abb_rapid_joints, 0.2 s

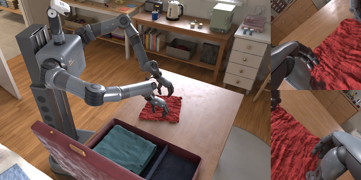R joints 79 40 -86 76 -125 53 -113, 648 -31 55, 1 0 -100, 100 3 1, 42, tips 17 18 123, 26 76 125, 6 76 124, -15 76 121. L joints 101 49 -138 93 29 -17 111, 664 155 54, 2 0 -100, -98 21 -2, 42, tips 17 -18 123, 26 -76 125, 6 -76 125, -15 -77 121. Torso joints 607. Base. Camera 727 -1081 1054, -17 77 -62, 98 20 -2
T_ROB_R: MoveAbsJ [78.7,39.7,-86.1,76.2,-124.9,52.7,-113.4], vmax, fine, tool0;
T_ROB_R: g_MoveTo 41.7;
T_ROB_R: Set_thumb [16.7,17.6,123.4];
T_ROB_R: Set_index [26.1,75.6,124.7];
T_ROB_R: Set_middle [5.6,76.0,124.4];
T_ROB_R: Set_ring [-15.2,76.3,121.1];
T_ROB_L: MoveAbsJ [101.2,49.2,-138.1,93.3,29.0,-17.1,110.6], vmax, fine, tool0;
T_ROB_L: g_MoveTo 41.7;
T_ROB_L: Set_thumb [17.0,-17.7,123.3];
T_ROB_L: Set_index [26.2,-75.8,124.6];
T_ROB_L: Set_middle [5.6,-76.0,124.7];
T_ROB_L: Set_ring [-15.3,-76.9,121.4];
Set_torso [607.1];
Set_base [0.0,0.0,0.0];

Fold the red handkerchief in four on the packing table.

T_ROB_R: MoveAbsJ [78.2,39.1,-86.4,75.5,-125.5,52.1,-113.1], vmax, fine, tool0;
T_ROB_R: Set_thumb [16.8,17.0,123.4];
T_ROB_R: Set_index [26.2,75.3,124.7];
T_ROB_R: Set_middle [5.6,75.9,124.4];
T_ROB_R: Set_ring [-15.4,76.6,121.0];
T_ROB_L: MoveAbsJ [99.7,49.0,-137.2,92.5,28.2,-17.3,110.6], vmax, fine, tool0;
T_ROB_L: g_MoveTo 41.5;
T_ROB_L: Set_thumb [17.1,-17.6,123.3];
T_ROB_L: Set_index [26.2,-75.5,124.6];
T_ROB_L: Set_middle [5.6,-75.5,124.2];
T_ROB_L: Set_ring [-15.5,-76.7,121.4];
